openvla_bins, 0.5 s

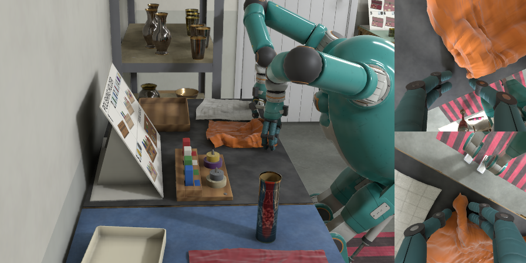R 231 -38 1760, -2 92 38, 57 33 -76, 30, tips 0 -24 146, 12 23 147, -12 23 146. L 242 37 1581, -1 93 38, 46 -33 82, 31, tips 0 25 145, 12 -23 146, -12 -23 146. Base. Camera 661, 1 -92 -38

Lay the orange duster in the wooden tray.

123 102 117 128 138 132 63 128 128 128 128 128 128 128 128 128 121 102 118 127 138 133 64 128 128 128 128 127 128 128 128 128 128 128 128
